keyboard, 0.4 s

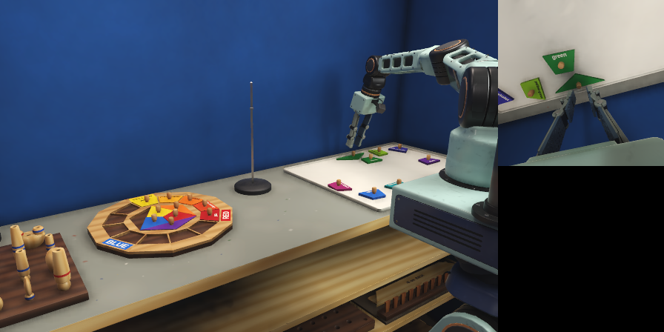R 376 376 1484, -17 95 24, -84 -2 -54, 29. Base. Camera 448, 0 30 95, 100 2 0

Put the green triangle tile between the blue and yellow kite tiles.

> d2 f6 w3
